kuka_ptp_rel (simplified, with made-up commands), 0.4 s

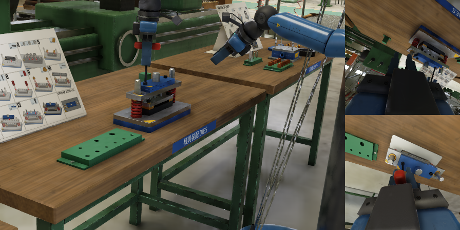R joints -32 50 39 0 -88 30, 609 109 204, 1 0 -100, 2 -100 0, 22. L joints -38 -23 125 0 -55 -157, 377 -14 201, 58 -44 -69, 36 89 -27, 22. Torso joints 830. Base. Camera 572 1669 529, -3 -95 -30, -100 1 7

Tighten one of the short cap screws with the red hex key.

R: PTP_REL {A1 -0.13, A2 0.15, A3 -0.31, A4 -0.35, A5 0.02, A6 17.33}
R: GRIP(0.0)
